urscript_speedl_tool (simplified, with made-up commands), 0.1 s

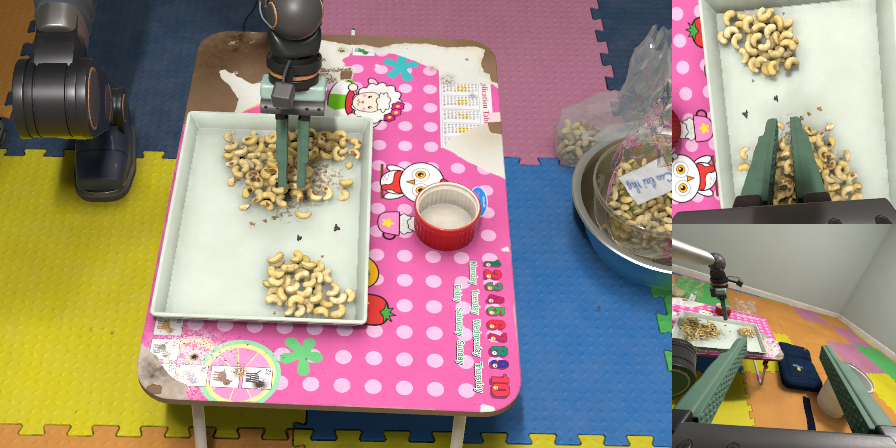R -618 832 1056, 90 11 -43, -39 -28 -88, 80. L -49 1076 1028, -3 95 -32, -100 -1 5, 13. Camera 1440, 1 75 66, 100 -1 0

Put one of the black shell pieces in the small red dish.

right: speedl(in_tool([0.000, 0.000, 0.000, 0.00, 0.00, 0.00]), a=5)
right: rq_move(0)
left: speedl(in_tool([0.055, -0.033, 0.125, 0.00, 0.00, 0.00]), a=5)
left: rq_move(215)
